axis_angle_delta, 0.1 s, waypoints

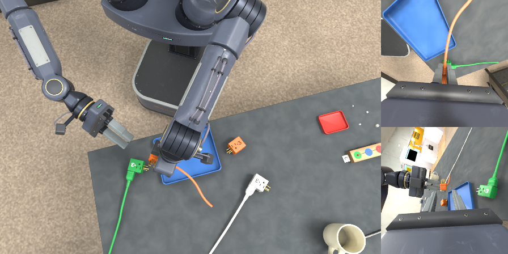R 630 112 190, 29 91 -31, 36 -40 -84, 38. L 643 227 154, 9 -24 -97, 100 0 9, 10. Camera 750 348 936, -27 -10 -96, -31 95 -1

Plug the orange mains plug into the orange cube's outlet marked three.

right position: -0.3 1.1 -0.3; rotation: 0.68 0.62 -0.38 0.8
left position: -0.5 -0.9 0.5; rotation: -0.17 0.35 0.92 9.2; gripper: 0.0
